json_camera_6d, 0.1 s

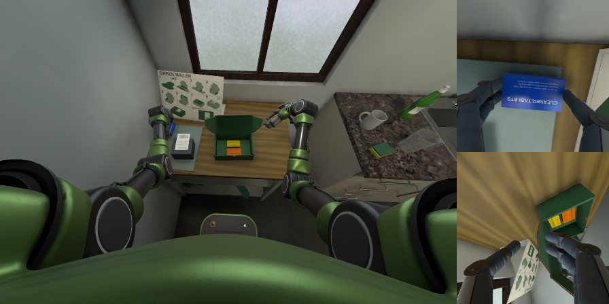R 227 -177 877, -62 29 73, -33 75 -58, 39, tips 0 -28 146, 12 28 146, -12 28 146. L -394 -163 1018, -18 44 88, 11 -88 46, 91, tips 0 55 146, 12 -54 147, -12 -54 147. Base. Camera 864, 0 -46 -89
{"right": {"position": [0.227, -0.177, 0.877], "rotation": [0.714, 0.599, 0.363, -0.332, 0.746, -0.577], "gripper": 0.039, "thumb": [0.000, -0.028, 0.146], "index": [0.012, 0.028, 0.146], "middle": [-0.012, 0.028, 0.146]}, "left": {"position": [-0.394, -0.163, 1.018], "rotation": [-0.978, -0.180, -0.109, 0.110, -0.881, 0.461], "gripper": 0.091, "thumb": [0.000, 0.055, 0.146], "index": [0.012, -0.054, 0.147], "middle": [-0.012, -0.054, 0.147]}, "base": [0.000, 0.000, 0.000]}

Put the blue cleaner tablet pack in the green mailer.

{"right": {"position": [0.227, -0.177, 0.876], "rotation": [0.714, 0.599, 0.363, -0.332, 0.746, -0.577], "gripper": 0.039, "thumb": [0.000, -0.029, 0.146], "index": [0.012, 0.028, 0.146], "middle": [-0.012, 0.028, 0.146]}, "left": {"position": [-0.392, -0.184, 0.973], "rotation": [-0.978, -0.180, -0.110, 0.110, -0.881, 0.460], "gripper": 0.076, "thumb": [0.000, 0.045, 0.146], "index": [0.012, -0.046, 0.147], "middle": [-0.012, -0.046, 0.147]}, "base": [0.000, 0.000, 0.000]}
